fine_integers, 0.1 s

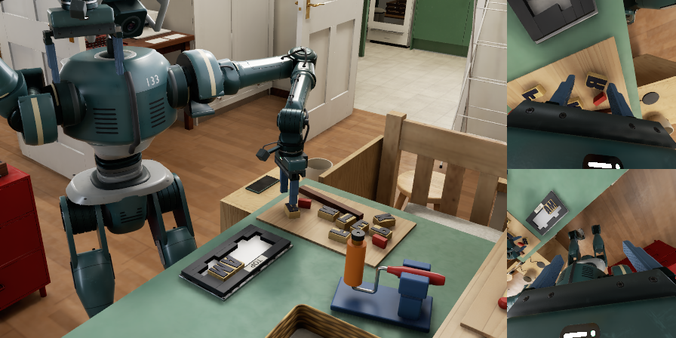R 317 -126 1328, 0 0 -100, 0 -100 0, 110. L 287 363 922, 2 -1 -100, -98 19 -2, 60. Base. Camera 1369 -326 1627, -79 42 -44, 47 88 1
31739,-12586,132834,-31400,4,1,11000,28664,36270,92181,-19949,24148,-324,5976,0,0,0

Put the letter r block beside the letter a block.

31759,-12584,132828,-31406,3,-6,11000,27594,38091,91081,-19405,24562,-196,5976,-19,-15,1
